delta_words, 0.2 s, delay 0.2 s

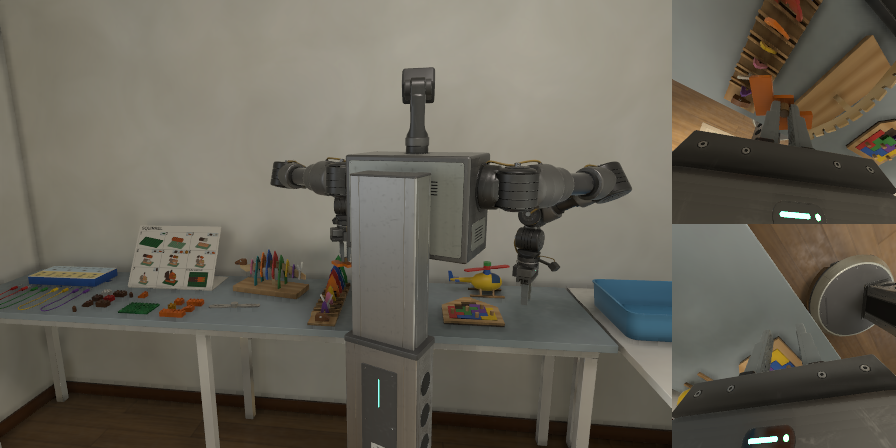R 626 577 1428, 0 100 0, -57 0 -82, 33. L 26 496 1687, 0 100 0, 98 0 18, 12. Base. Camera 1450, 0 21 98, 100 2 0

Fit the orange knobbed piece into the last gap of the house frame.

R right 1 down 1 tipaway 0 L right 129 up 9 near 8 cw 34 close 12 B500500500
